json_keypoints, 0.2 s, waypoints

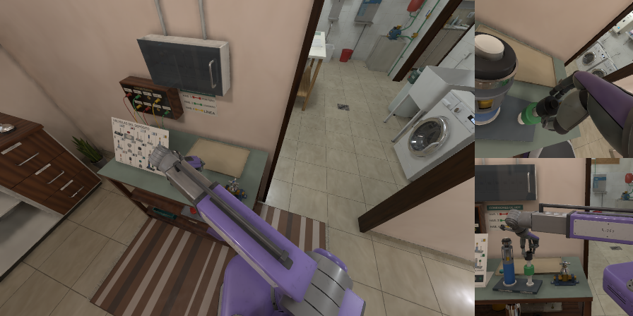R 503 424 202, -1 -1 -100, 70 -71 0, 45, tips 15 17 122, 24 77 123, 6 78 123, -9 30 75, -18 32 66. Base. Head 4 49. Camera 33 178 863, 65 4 -76, 7 -100 0
{"arm": {"points": [504.6, 424.9, 321.9, 480.1, 447.4, 202.0, 526.0, 400.9, 201.7], "thumb": [15.3, 17.0, 122.2], "index": [23.7, 77.1, 122.9], "middle": [5.9, 77.5, 122.9], "ring": [-8.6, 30.1, 74.8], "little": [-18.0, 32.0, 66.4]}, "base": [0.0, 0.0, 0.000], "head": [0.068, 0.856]}

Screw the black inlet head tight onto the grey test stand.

{"arm": {"points": [504.7, 425.4, 321.4, 473.1, 434.6, 201.5, 535.6, 415.7, 201.4], "thumb": [15.1, 16.4, 122.2], "index": [23.6, 76.4, 122.9], "middle": [5.9, 76.9, 123.1], "ring": [-8.6, 31.1, 77.8], "little": [-17.6, 32.3, 67.6]}, "base": [0.0, -0.2, 0.000]}
